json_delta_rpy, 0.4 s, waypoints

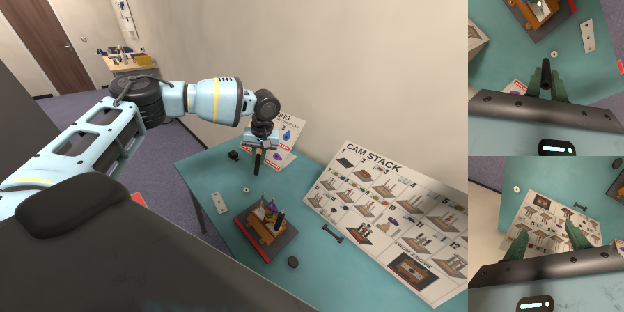R 446 -345 319, 0 0 -100, -18 98 0, 70. L 510 157 216, 1 0 -100, -25 97 -1, 18. Base. Camera 94 39 597, 68 35 -65, 46 -89 0

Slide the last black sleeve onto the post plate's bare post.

{"right": {"position": {"x": 0.0, "y": -0.2, "z": -0.1}}, "left": {"position": {"x": -96.8, "y": -44.8, "z": 32.8}, "rotation": {"roll": 0.1, "pitch": 0.1, "yaw": 26.9}, "grip": 0.11}, "base": {"forward": 0.0, "left": 0.2, "turn_left": 0.0}}
